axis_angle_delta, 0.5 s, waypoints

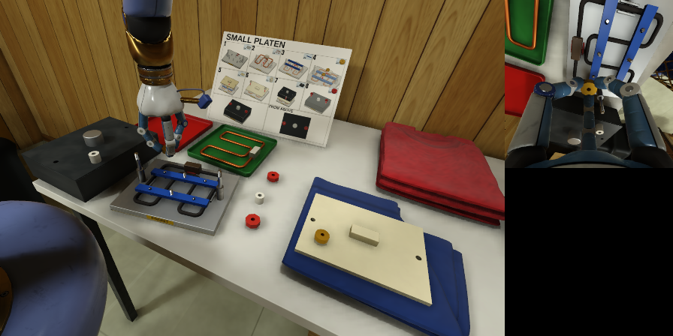R 479 88 99, 1 0 -100, -99 14 -1, 19, tips 0 -18 146, 15 9 146, -16 9 146. Camera 109 -271 416, 74 30 -60, 42 -90 7

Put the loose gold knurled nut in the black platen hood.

position: 1.2 10.5 0.0; rotation: 0.01 0.00 -1.00 63.7; gripper: 0.5; thumb: 0.0 1.3 -0.6; index: -1.7 -0.9 -1.0; middle: 1.9 -1.0 -1.1
